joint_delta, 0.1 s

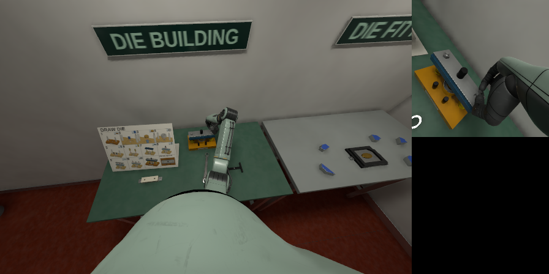R joints 19 30 84 25 -86 -39, 715 -109 128, 0 0 -100, 90 43 0, 4, tips 23 39 128, 25 70 131, 8 54 77, -13 50 69. Torso joints 723. Base. Head -6 52. Camera 105 -8 846, 61 -6 -79, -10 -99 0

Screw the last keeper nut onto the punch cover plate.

R500497501500503498496t501504499i501496498m500500500r500500500 B500500500
